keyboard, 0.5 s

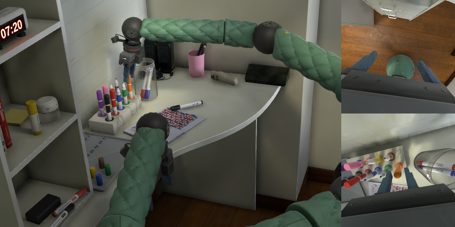R -225 873 1887, -19 98 7, 38 1 92, 34. L -93 902 1169, 0 100 0, 45 0 90, 110. Base. Camera 1768, -3 49 87, 100 7 0

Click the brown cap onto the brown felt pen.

R> a2 r30 s20
